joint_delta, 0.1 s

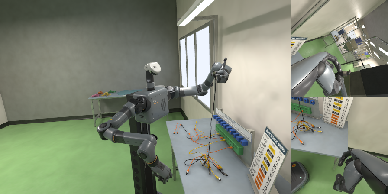R joints -14 72 10 107 91 -75 -7, 420 -451 193, -37 17 -91, 89 34 -30, 12, tips 17 26 108, 26 66 109, 6 44 75, -13 41 67. L joints 69 57 -23 94 131 -61 77, 554 22 691, -50 -86 6, -80 49 36, 0, tips 15 -33 107, 25 -55 109, 6 -45 64, -14 -43 57. Torso joints 811. Base. Camera 946 -1154 849, -62 75 -22, 78 62 -9

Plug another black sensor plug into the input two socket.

R499500501501500500500501t499499500i500500500m500499500r500500500 L526519501512480529549499t504488495i499512493m500500500r500500500 B500500500
